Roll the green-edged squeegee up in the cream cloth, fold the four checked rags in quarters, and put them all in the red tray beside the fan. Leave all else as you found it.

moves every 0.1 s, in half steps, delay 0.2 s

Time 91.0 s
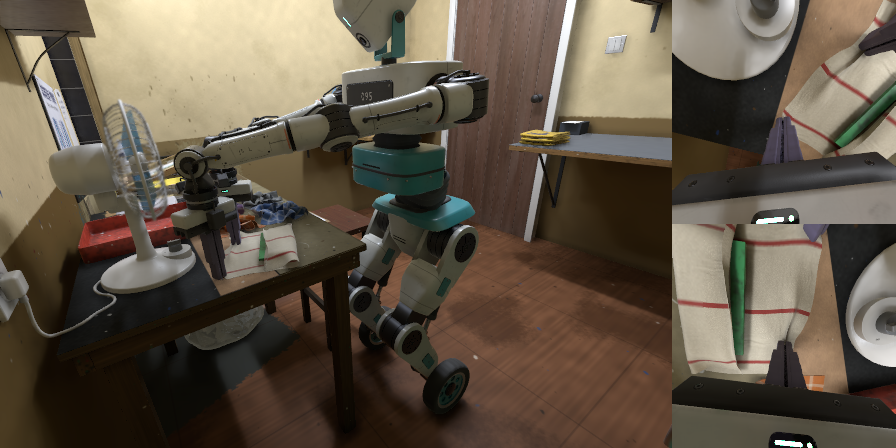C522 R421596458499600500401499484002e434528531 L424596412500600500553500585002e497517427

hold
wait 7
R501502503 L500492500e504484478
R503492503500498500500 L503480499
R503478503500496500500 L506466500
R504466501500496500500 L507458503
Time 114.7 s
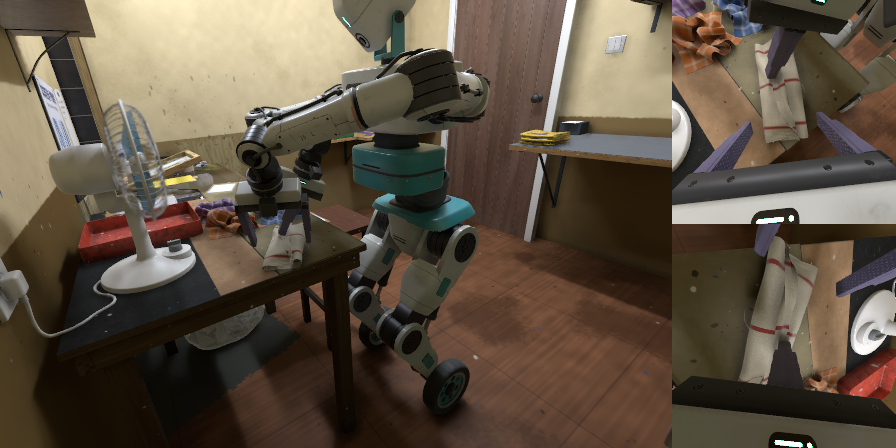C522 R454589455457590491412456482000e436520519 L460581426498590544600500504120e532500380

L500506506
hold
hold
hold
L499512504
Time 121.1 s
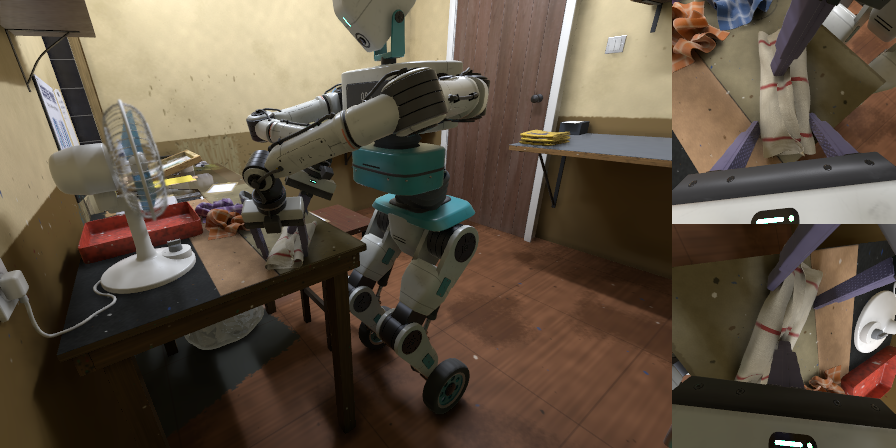C522 R461589456455589492412455483000e438521514 L461593432500590544600499501090e527506382

R503486499
R503474499e496474499
R501464503e495450496
R499462513500502496500e489458513 L500500500
R496468528500506489500e484460530
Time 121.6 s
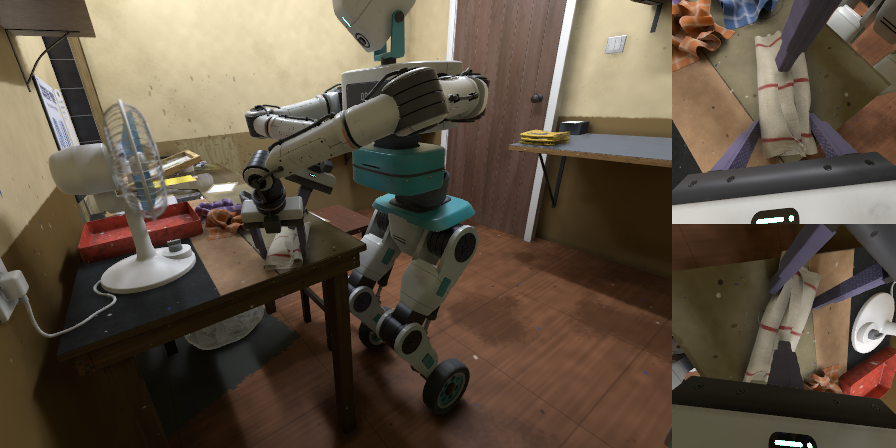C522 R461584456457590492412456482000e438518515 L459593432498590544600500504089e528506382

R489476550501512481500e476462557
R486480565502516477500e472478579
R485482571501516475500e473492592
R485482571501516475500
R485482571503516475500
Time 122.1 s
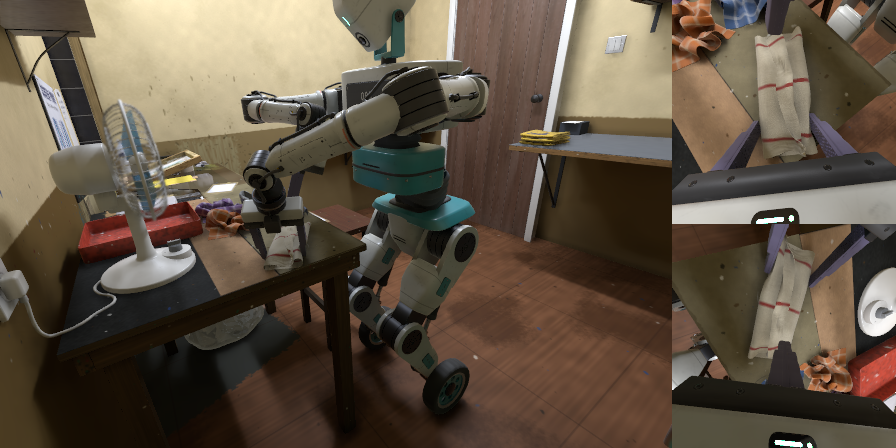C522 R459576468470595495405470491000e432508526 L459593432498590544600500504089e528505382

R487484572504516474500
R487482572504516474500
R486482570502516477500
R487486555501512481500
R492490538501508487500
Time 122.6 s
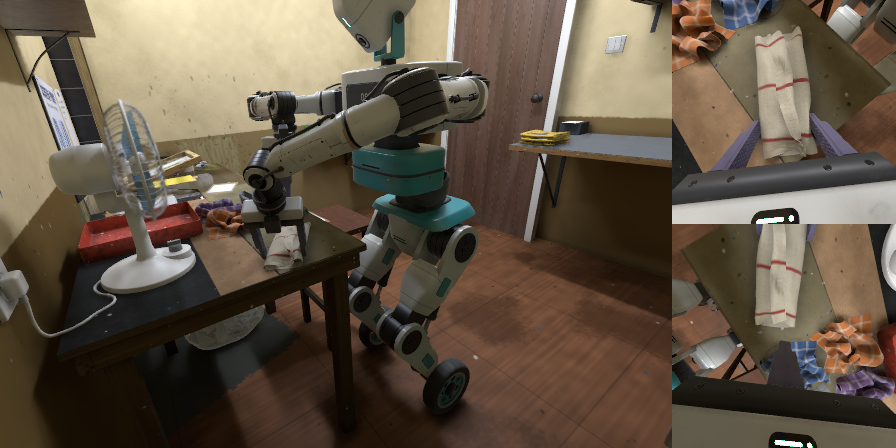C522 R456571488494600499400494505000e430508554 L459593432498590544600500504089e528506381

R497496518502504494500
hold
hold
L500500500500500500526
hold
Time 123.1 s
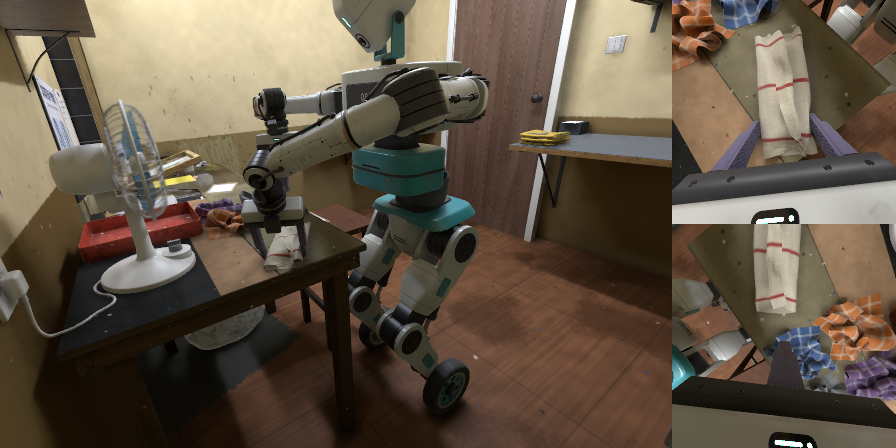C522 R454569495502600500401502510000e432508567 L459593432498590544600500504089e528506381

hold
hold
hold
hold
hold
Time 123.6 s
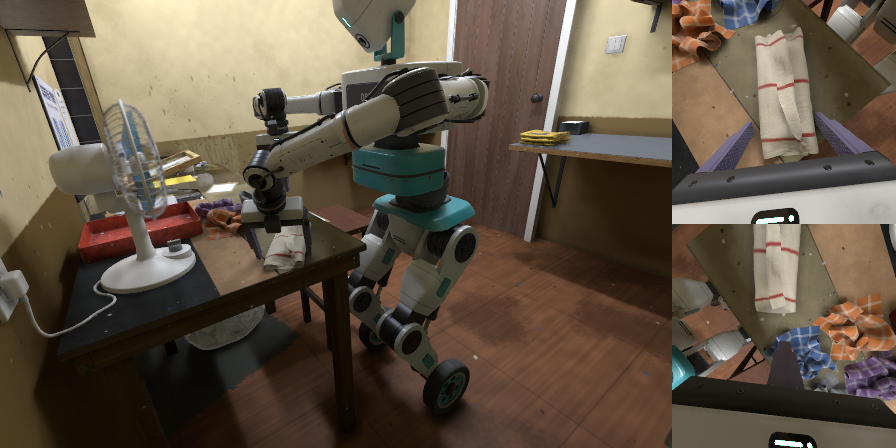C522 R454569495502600500401502510000e432508566 L459593432498590544600500504115e528506382

hold
L500498500
L500486500
L500472500
L500458500e503474499
L500450500e504466500
R500500500 L501454496494502500500
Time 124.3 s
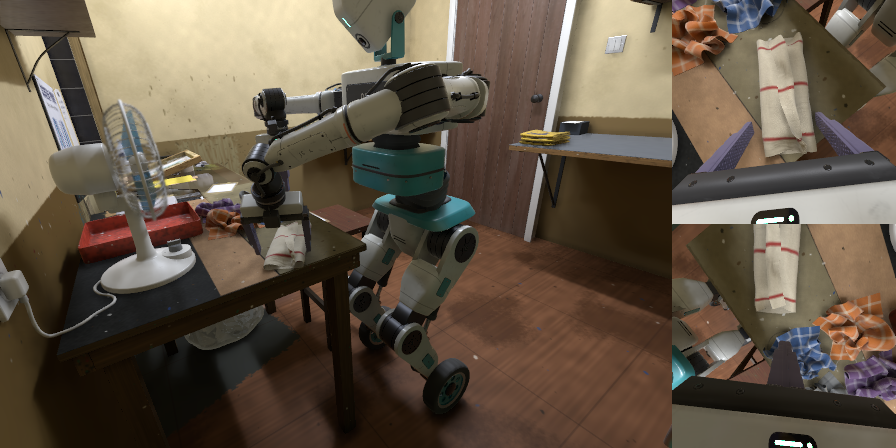C522 R454569495502600500401502510000e432508566 L459589432498590544600500504115e528504381

L505466493485506499500
L506474490478508500500
L509482487474510501500
L509484487471510502500
L509484487470510501500
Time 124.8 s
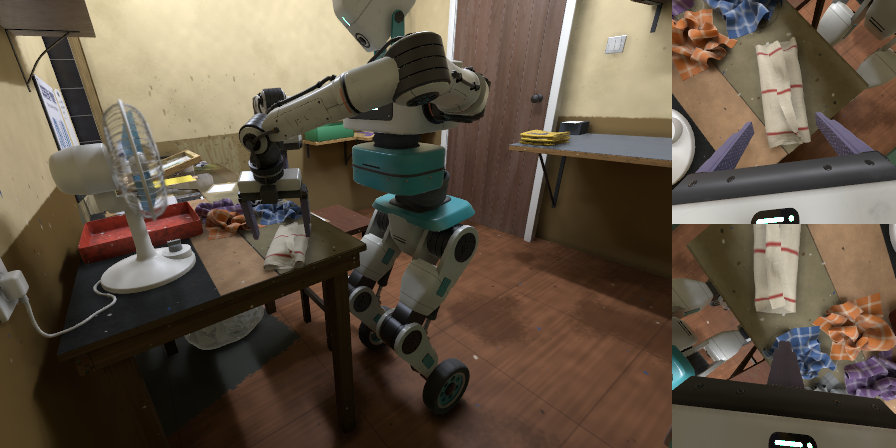C522 R454569495502600500401502510000e432508566 L461579430499595532600501500115e528494382

L510484485470510499500
L508484484472510500500
L507488488477508500500e489464524
L505492493483504500500
L501496496
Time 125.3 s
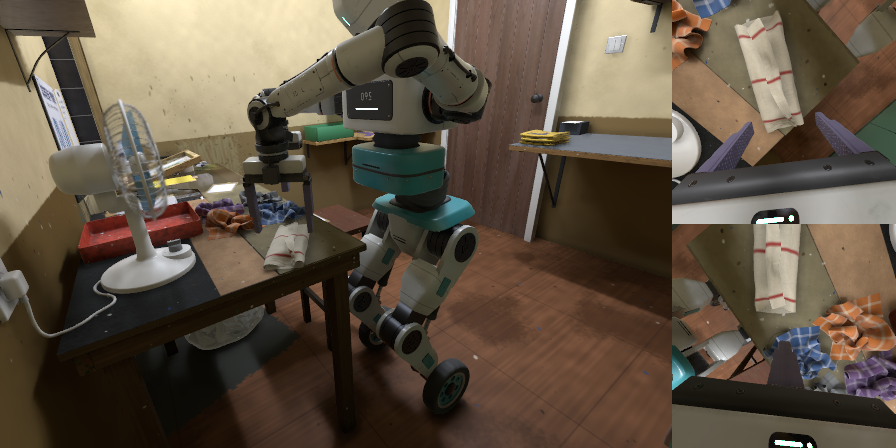C522 R454569494502600500401502510000e432508566 L463574426500600506600500490115e526484388

hold
hold
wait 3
L499500502
L501500503
hold
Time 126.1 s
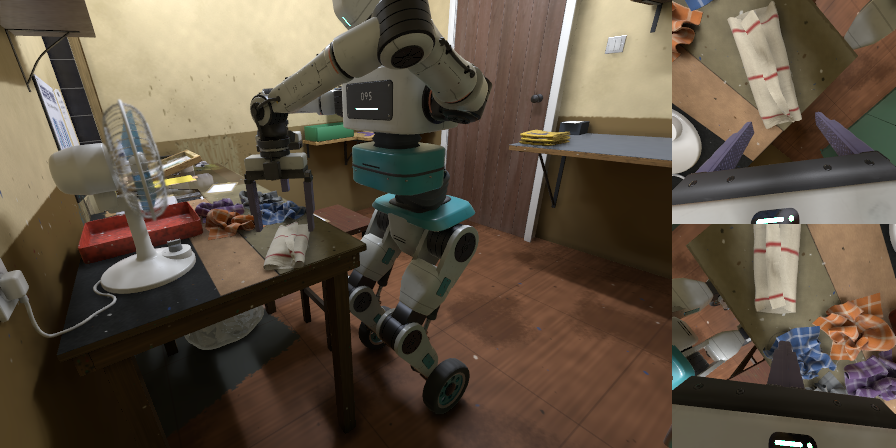C522 R454569494502600500401502510000e432508566 L463574425500600500599500489115e525480390

hold
hold
R497500503498500499540 L498502499500494500460
R493498506496498499540 L496504500500486500460
R492498510496498500540 L496506500500478500460
R491498513493498502540 L494506500500474500460
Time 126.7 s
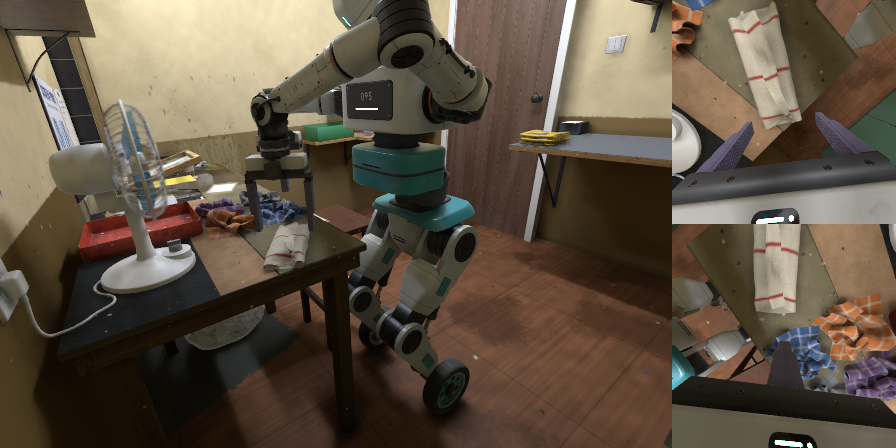C522 R454569495502600499401502510000e432508567 L463574426500600500600500491115e524480390

R489498513493498502540 L494506500500472500460
R489498513494498500540 L494506500500472500460e492494510
R489498513494496500540 L496508500500470500460
R488496515493496502532 L494506500500470500460
R489496513493498502500 L494506500500472500460
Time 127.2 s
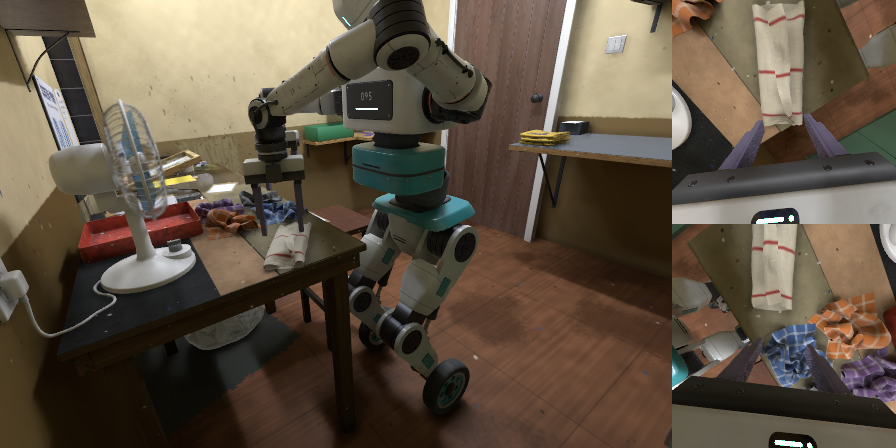C522 R451569498502600494400502508088e434508575 L462575426500600500599500515067e523480392

R489498513493498502500 L494508500500472500465
R489498513493498502500 L494508500500472500500
R489498513494498500500 L494506500500470500500
R489498513494498500500 L494506500500470500500
R489498513491498501500 L493508502500472500500e491494512
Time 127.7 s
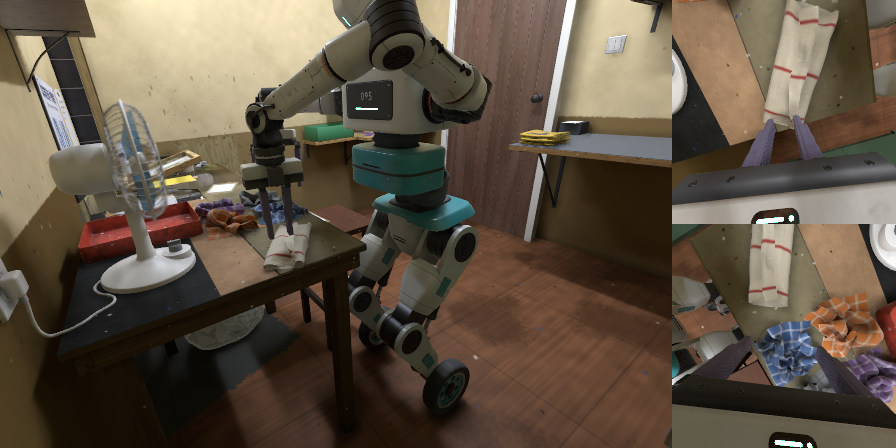C522 R448568502500599487400501505120e439509585 L460577426500600500591500542035e521480393

R489496513491498501500 L493508502500472500500
R489496513494496500500 L494506500498472499500
R489498513494496500500 L496510500500476500500
R489498513493498502500 L496514499500482500500
R491496513493498502500 L498518499500490500500
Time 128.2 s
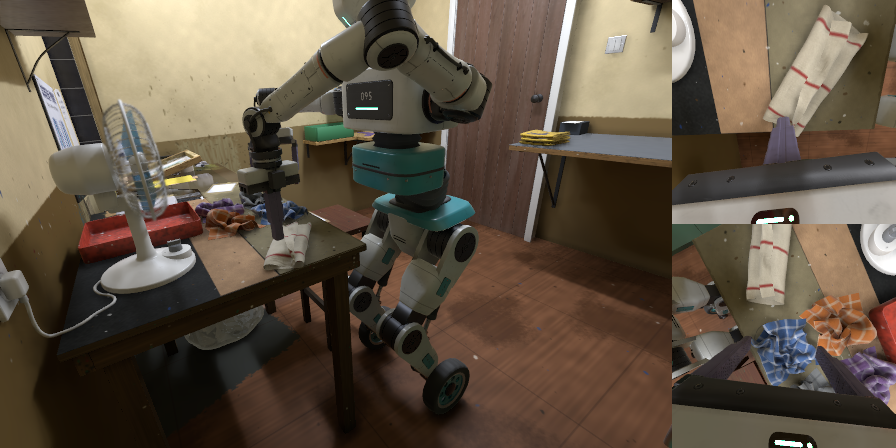C522 R445567505501598480400502503120e444509593 L458579426500600500576500565000e519480395

R491496513493498502500 L500524500
R489498513494498500500 L502526501
R489498513494498500500 L500524500
R490498509494498500500 L500518500e498520493
R495498507 L500514500e502522490
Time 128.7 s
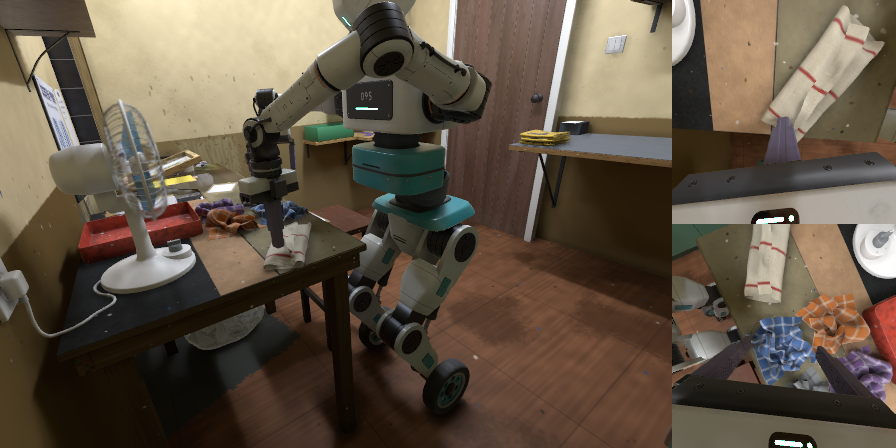C522 R442566509501596473400501500120e451508601 L458585426501600500570499572000e517483396

hold
R497500501499500502500
hold
hold
hold
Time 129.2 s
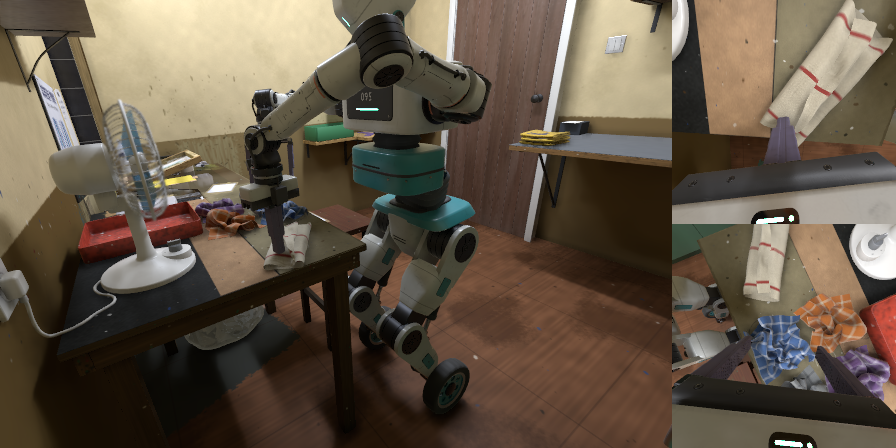C522 R441566510501596470400501499120e453508604 L458588426500600500570500571000e517486394

L503500503
L507500505
L510502506
L513502509
L515500510
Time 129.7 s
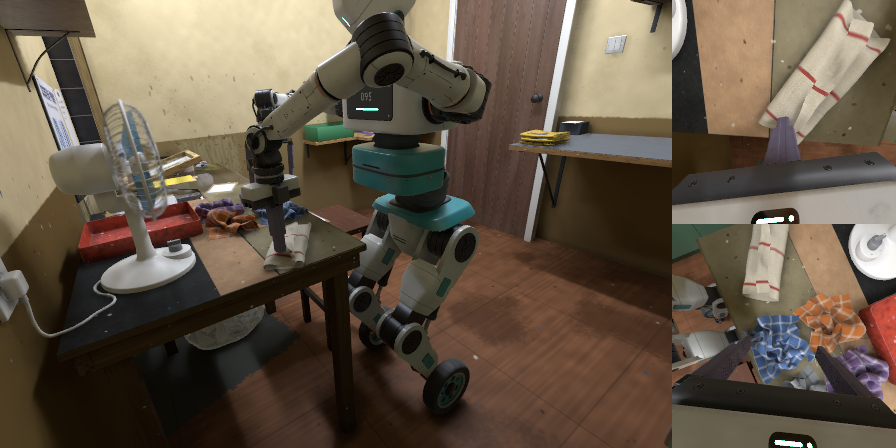C522 R441566510500596470400500499120e454508604 L459588426500600500570500571000e517486394

L515500510
L512500513
L509500516
L507500520
L507500520
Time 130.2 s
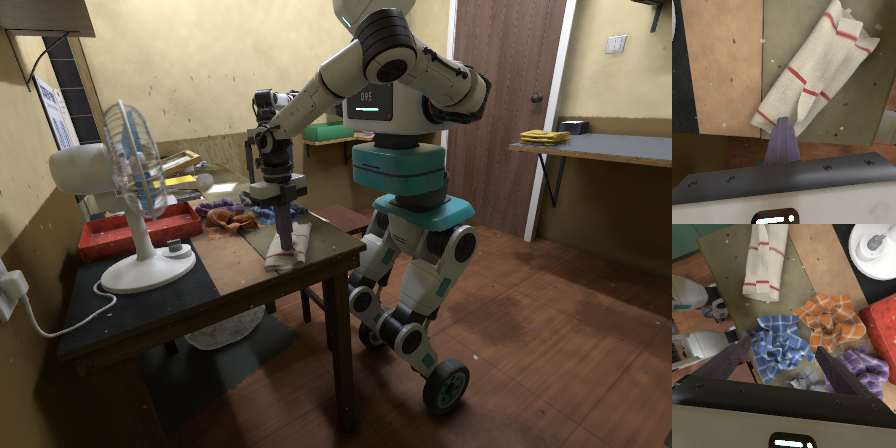C522 R441566510501596470400500499120e454508604 L462588429500600500570500572000e518485394

L505500519
L505500521
L505500521
L505500521
L505500521
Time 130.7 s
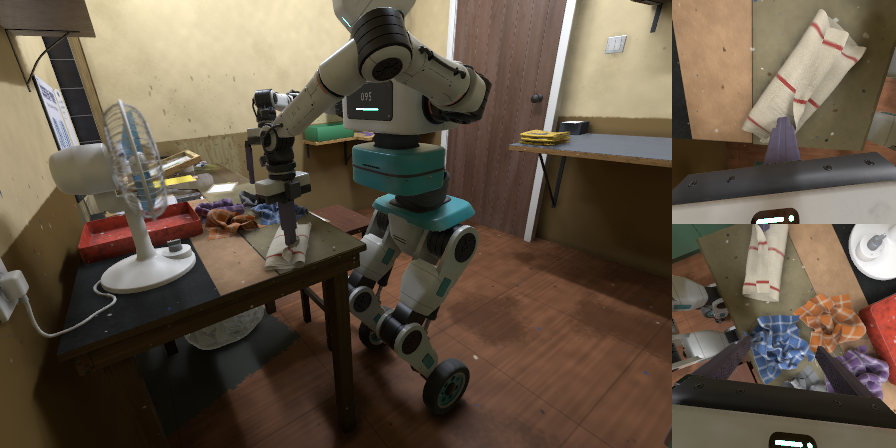C522 R441566510500596470400500499120e454508604 L464588435500600500570500571000e517484396

L502500522
L500500522e490492515
L500502522
L500500522
L500500522
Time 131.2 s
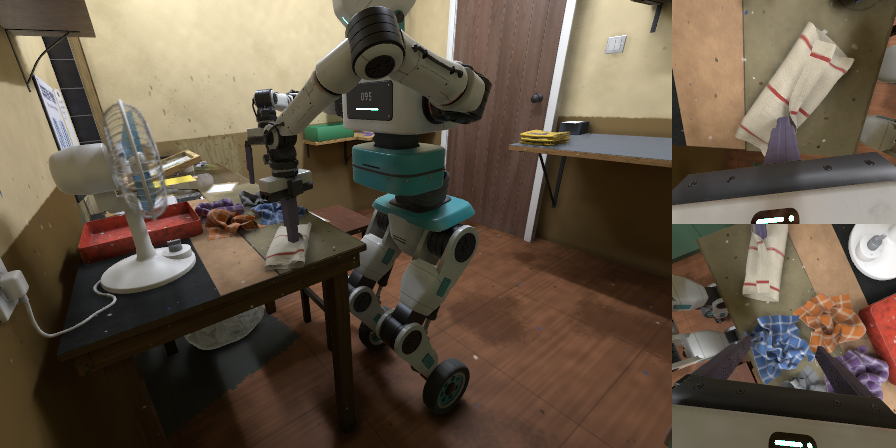C522 R441566510500596470400500499120e454508604 L465588441500600500570500571000e515483399

L500500522
L500500522
L500500522
L498500521
L498500516
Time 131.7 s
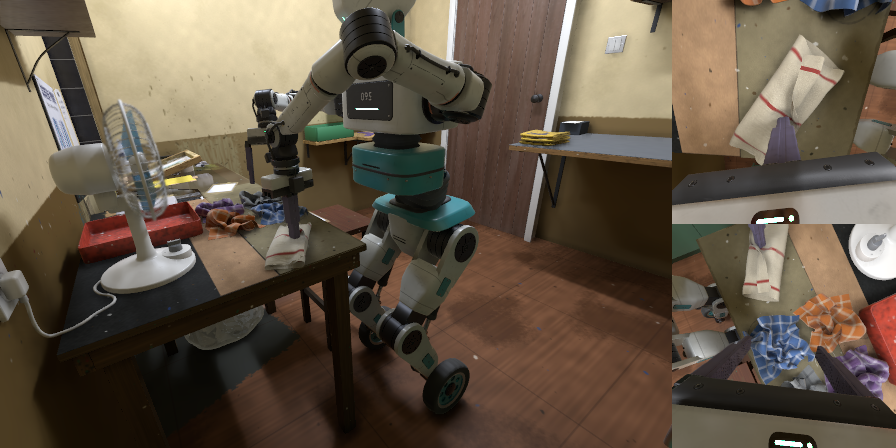C522 R441566510500596470400500499120e454508604 L465588447500600500570500571000e512483402

L499500513
hold
hold
hold
hold
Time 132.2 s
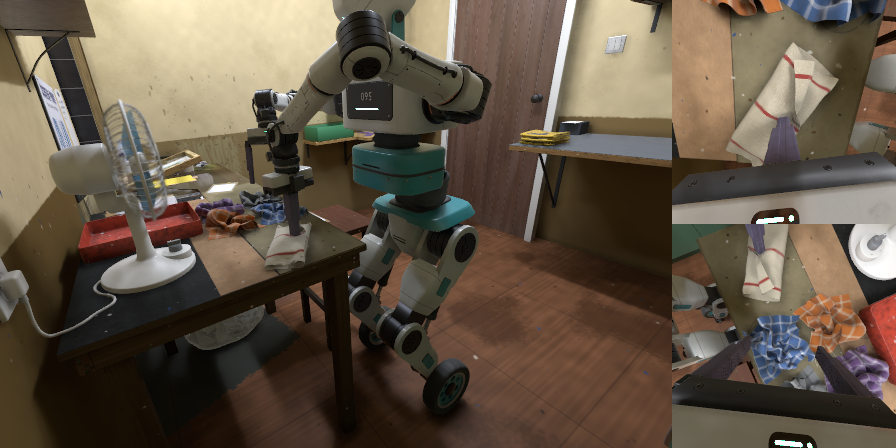C522 R441566510500596470400500499120e454508604 L465588450500600500570500571000e511483404

hold
hold
hold
hold
hold
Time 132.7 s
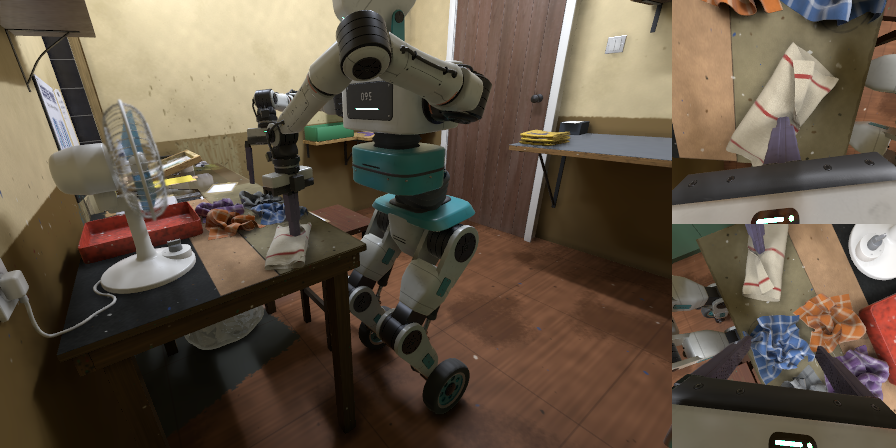C522 R441566510500596470400500499120e454508604 L465588450500600500570500571000e511483404

L500500504
L500500511
L500500517
L500500522
L500500522
L500500522
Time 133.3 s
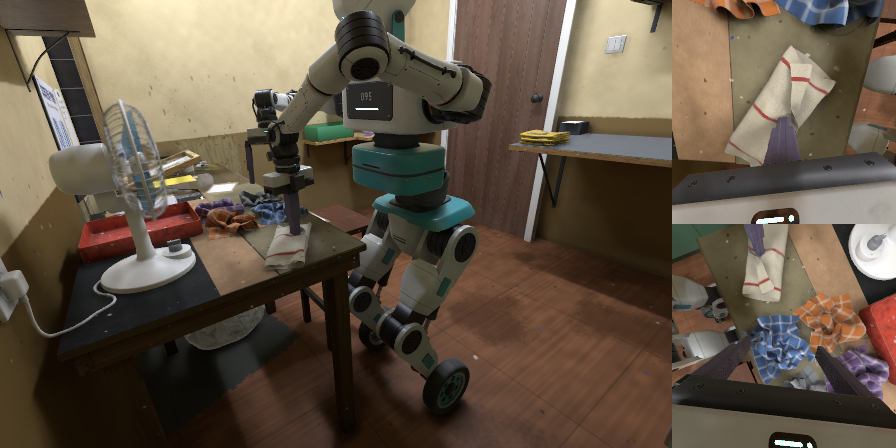C522 R441566510500596470400500499120e454508604 L465588452500600500570500571000e510483405

L500500522
L500500523
L500500523e490496520
L500500522
L500500522
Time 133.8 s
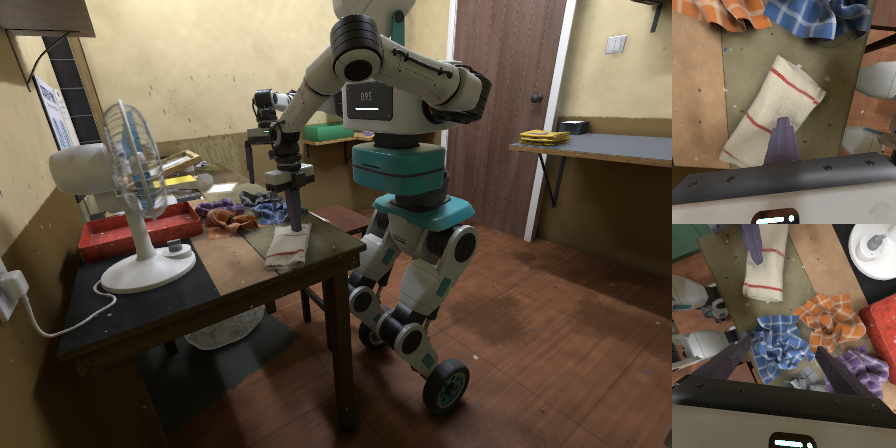C522 R441566510500596470400500499120e454508604 L465588458500600500570500571000e507483409

L500500522
L500500522
L500500522
L502500522
L502500522
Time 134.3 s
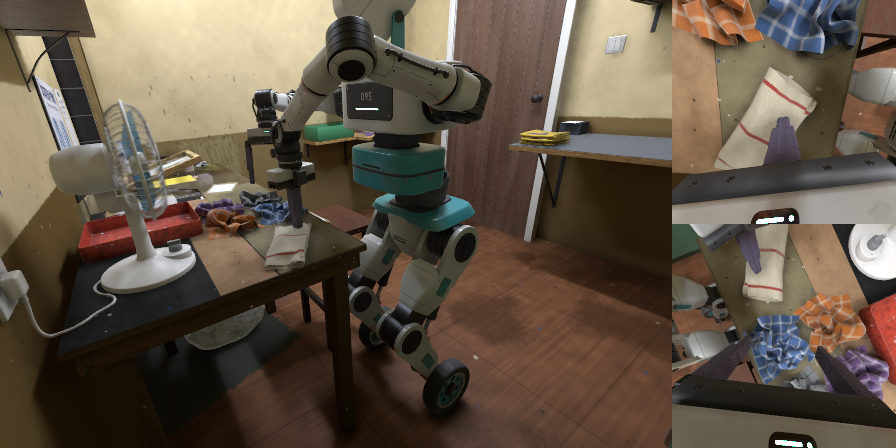C522 R441566510500596470400500499120e454508604 L465588464500600500570500571000e505483413

L502500522
L503502520
L505502521
L505502521
L505502521
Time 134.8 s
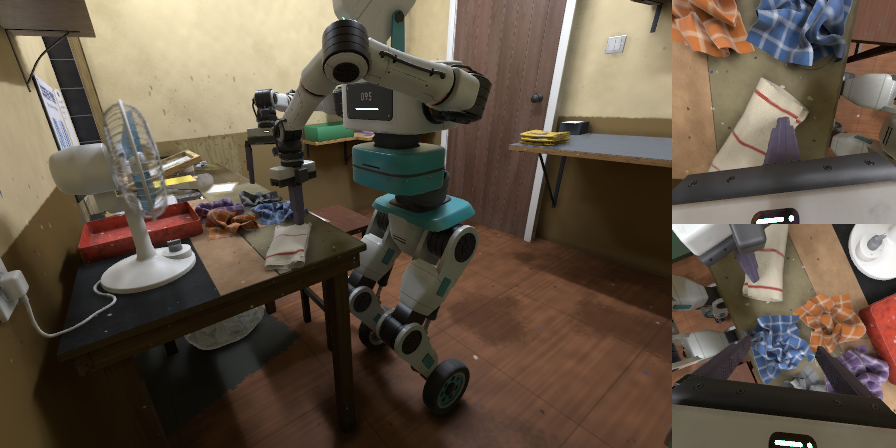C522 R441566510500596470400500499120e454508604 L466588470500600500570500571000e503483417

L507502522
L510502519e496494516
L513502516e499490515
L515502517
L513502516
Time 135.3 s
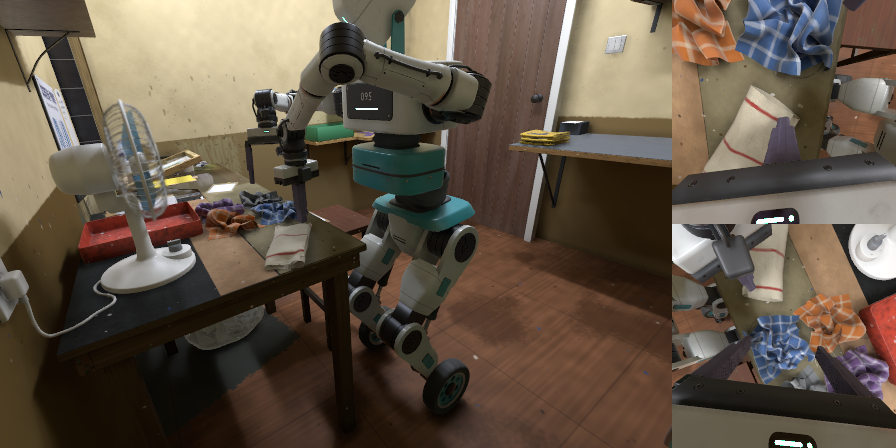C522 R441566510500596470400500499120e454508604 L467589476500600500570500571000e502483421

L513502516
L514502514
L512502513
L507500509
hold
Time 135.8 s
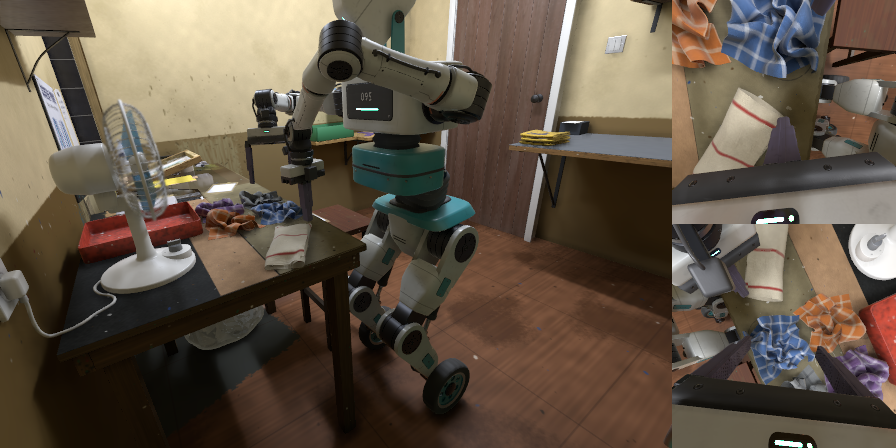C522 R441566510500596470400500499120e454508604 L471589480500600500570500571000e501482424

L502500501
hold
hold
L500488500500500500540
L502474501
L504460500
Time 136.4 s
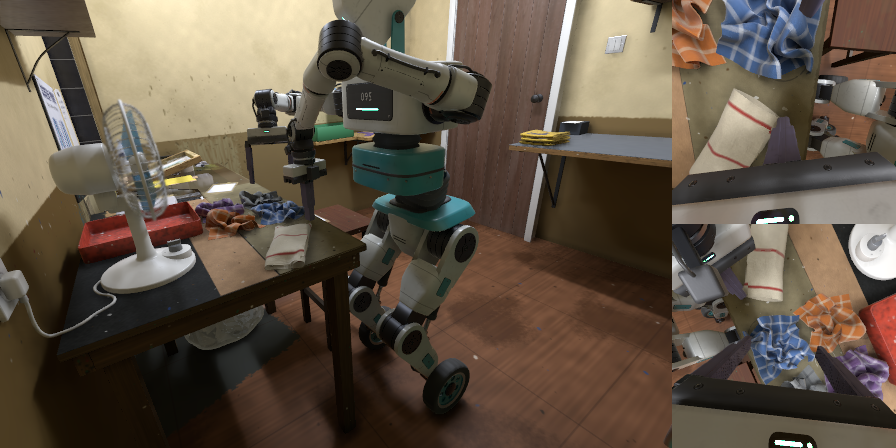C522 R441566510500596470400500499120e454508604 L473590482500600500570500571000e501482425

L508452497
L512452481500502500500e524466477
L520456460
L524460443500504500500
L526464433500506500500
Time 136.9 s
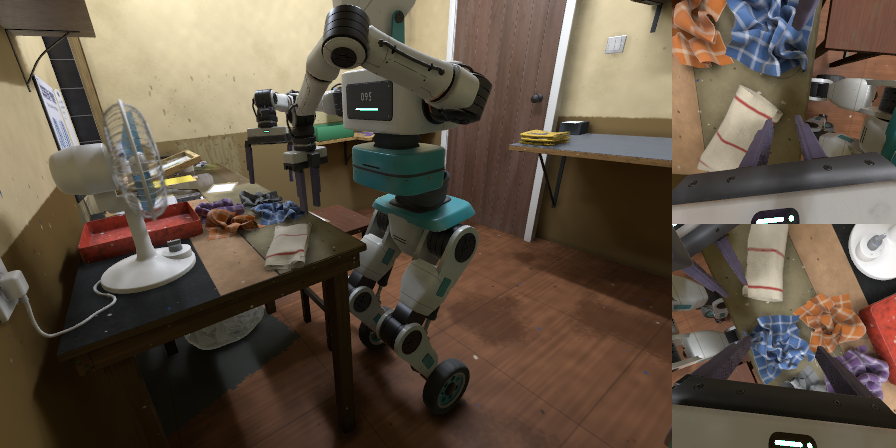C522 R441566510501595470400500499120e454508604 L474579480500600500570500571040e505476421

L527464429e549478440
L529466430499504497500e555476442
L528470427499506497500
L527478425498508499500
L524484421500508500500
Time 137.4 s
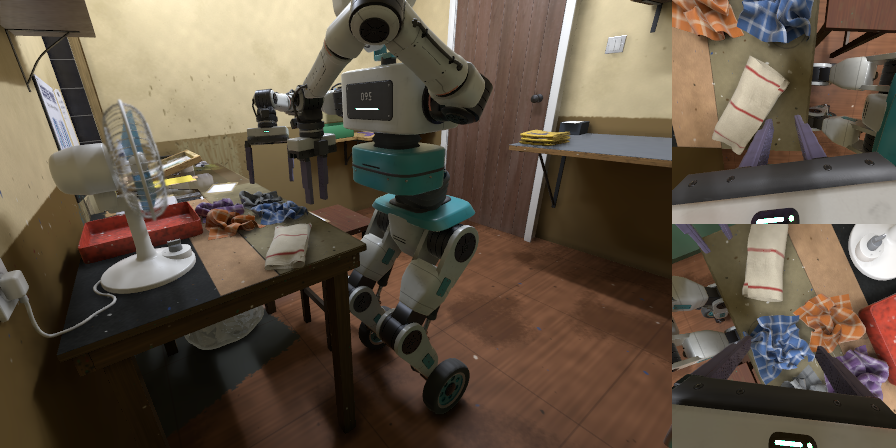C522 R441566510500595470400500499120e454508604 L481568462500600501573500568040e518469405

L525490419500508500500e561506447
L525492419498508499500e564504452
L525492419498510499500e564508456
L525492419498510499500e568512458
L527492420498508499500e568516462
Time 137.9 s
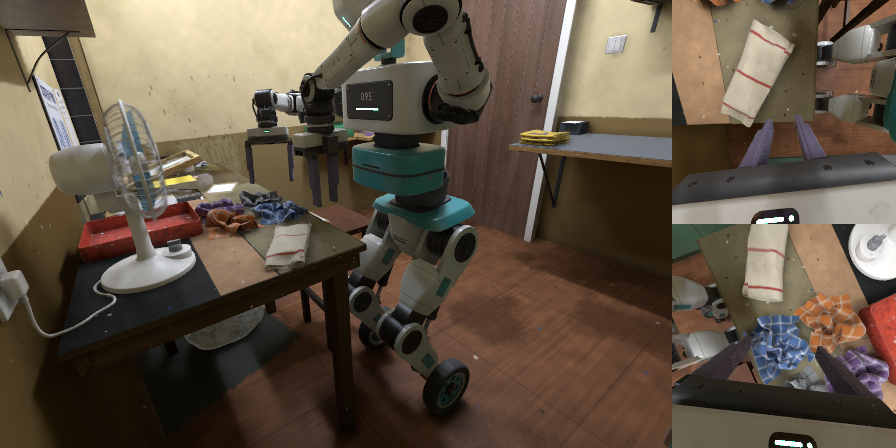C522 R441566510501595470400500499120e454508604 L488564440500600501578500562040e536469388

L524490421500508500500e569518467
L524492421499508497500e565518471
L520494437498506499500e550514481
L512496458498504499500
L506496479
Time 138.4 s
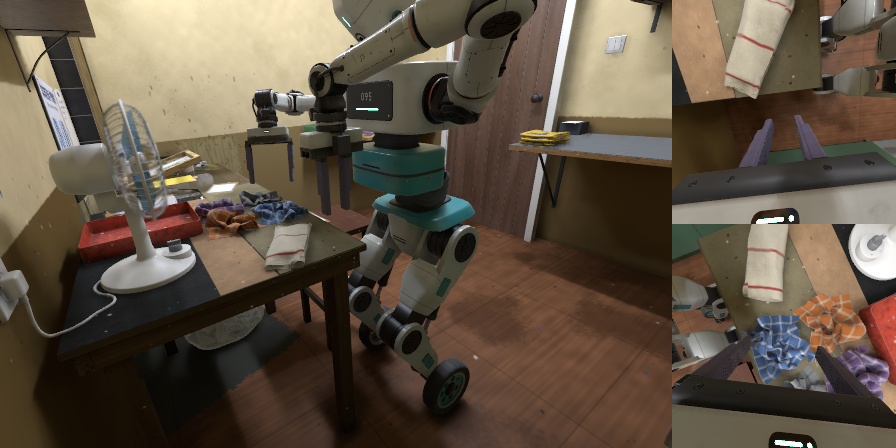C522 R441566510501595470400500499120e454508604 L495562418500600501583500555040e555474378

hold
L500500500500500500500
hold
hold
R509502482498500499500
R519504462496500500500
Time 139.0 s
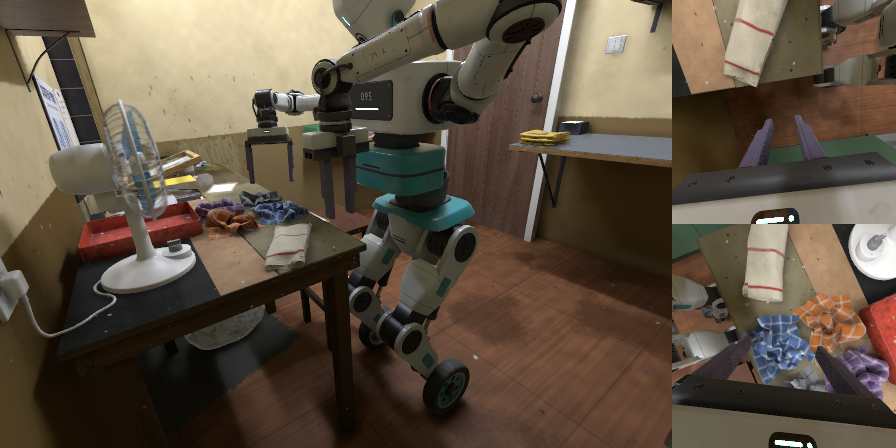C522 R441566510500596470400500499120e454508604 L497561413500600500584500554040e560475376

R526506444494500500500
R529508430492500499500
R531508424489500500500e459506446
R533508425489500500500
R533506425489500500500
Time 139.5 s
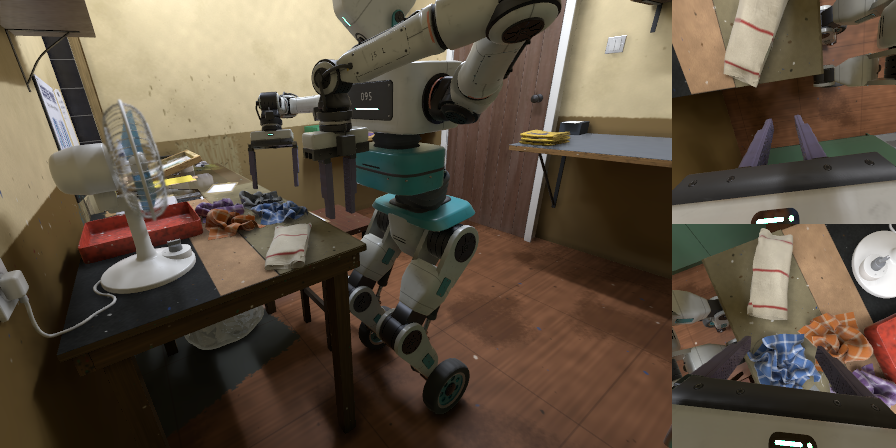C522 R447568497501594465400501499120e447510596 L497561413500600500584500554040e560475376

R534508423489500500500
R533508425489500500500
R533508425490500498500
R533508427490500498500
R529512432491500501500e481514433
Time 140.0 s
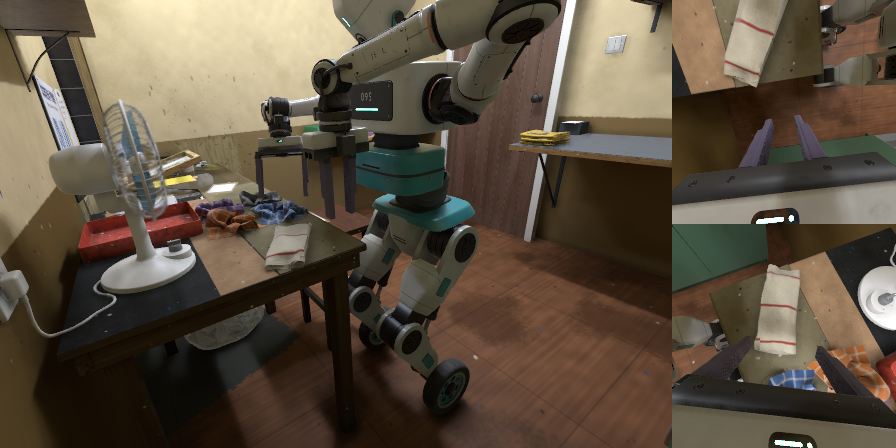C522 R456570476501590457400500499120e436513579 L497561413500600500584500554040e560475376

R516522446
R506534462
R501540468498500499500
R501538470
R500530477
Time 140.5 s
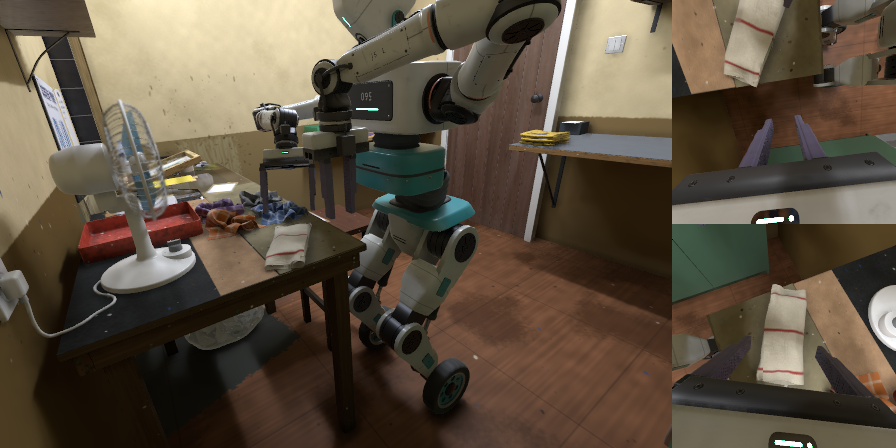C522 R461576461501588453400500499120e431518562 L497561413500600500584500554040e560475376

R499520485
R500510494
hold
hold
hold
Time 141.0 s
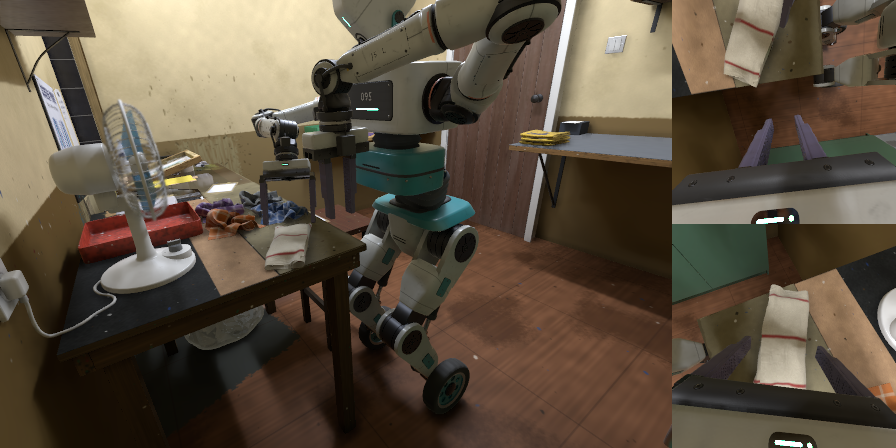C522 R461582456501588452400501499120e431523557 L497561413500600500584500554040e560475376

R499506497
R500512496
R502518494
R502522494
R500524494
R500526494
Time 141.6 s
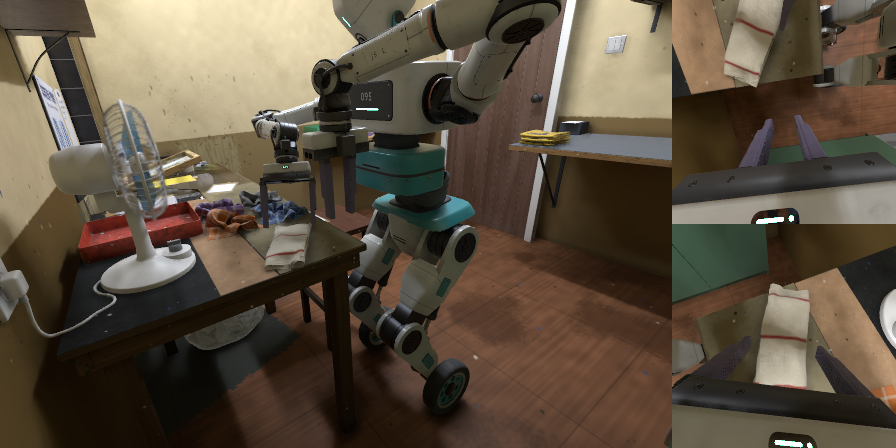C522 R461585455501588452400501499120e432524557 L497561413500600500584500554040e560475376

R503526493
R503524493
R500518494
R500512496
hold
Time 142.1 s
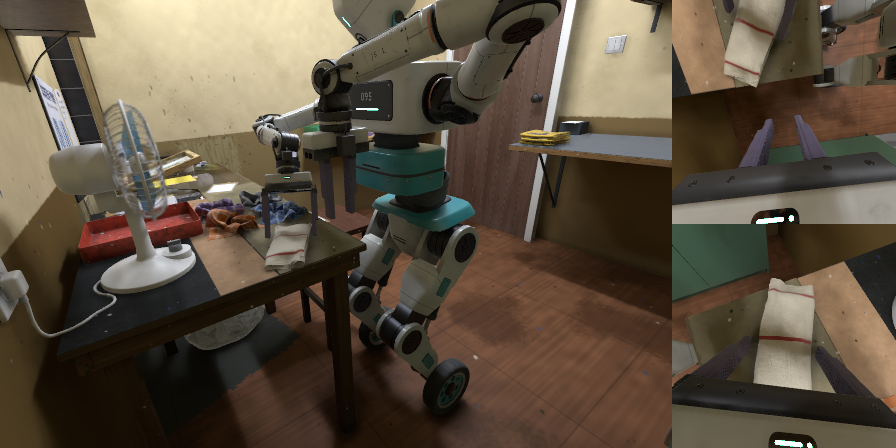C522 R461591453501588452400501499120e432528555 L497561413500600500584500554040e560475376

hold
hold
R500500500500500500495
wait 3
R500500500500500500495
hold
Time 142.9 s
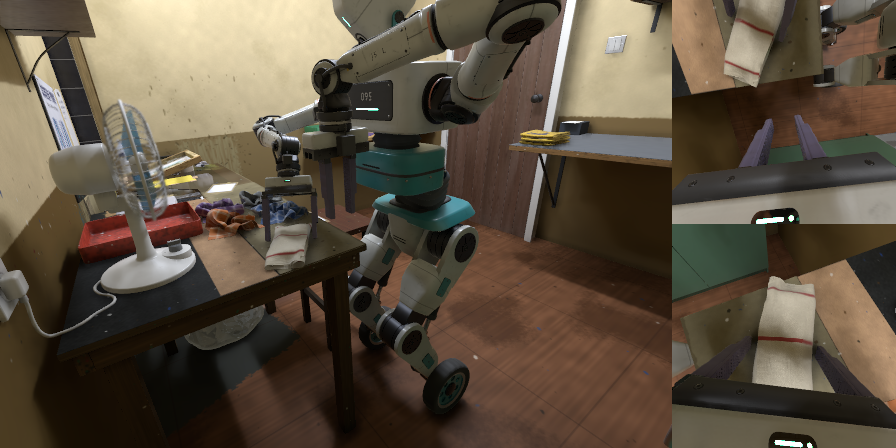C522 R461593453501588452400501499115e433529554 L497561413500600500584500554040e560475376

R500500500500500500495
hold
R500500500500500500495
hold
R500500500500500500495
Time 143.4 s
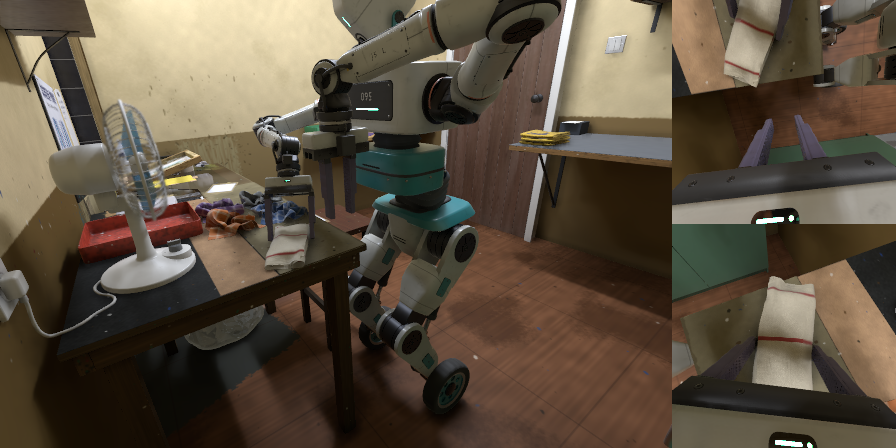C522 R461593453501588452400501499105e433529554 L497561413500600500584500554040e560475376

hold
R500500500500500500495
hold
R500500500500500500495
hold
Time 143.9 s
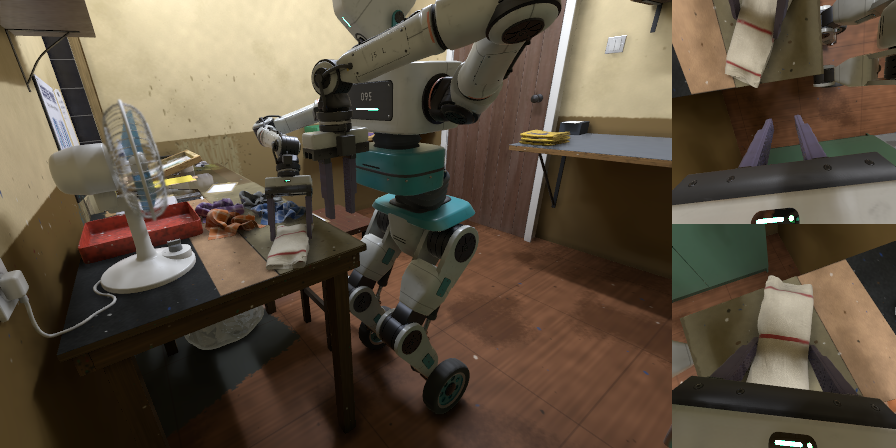C522 R461593453501588452400501499090e433529554 L497561413500600500584500554040e560475376

R500500500500500500495
hold
R500500500500500500495
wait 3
R500490500
R500478500
R500466500e494476500
R497456501
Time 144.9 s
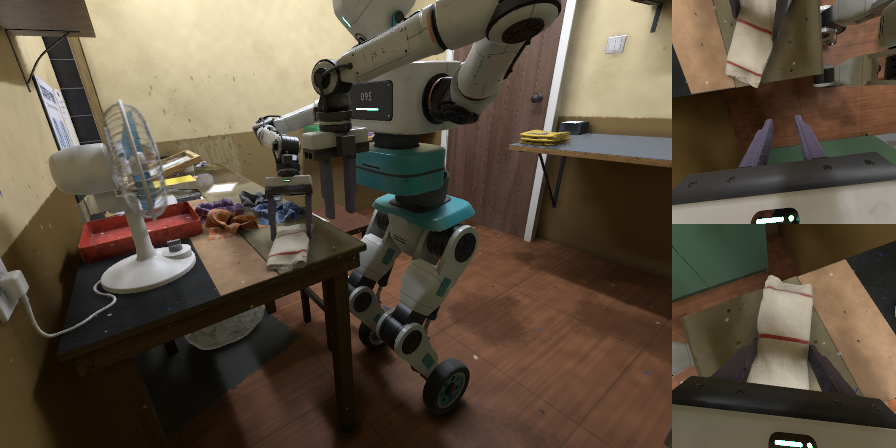C522 R461592453501588452400501499088e432528554 L497561413500600500584500554040e560475376

R491446507498504499500
R482440514498508499500
R472434523500512500500
R463434529500516500500
R449458538500524500500
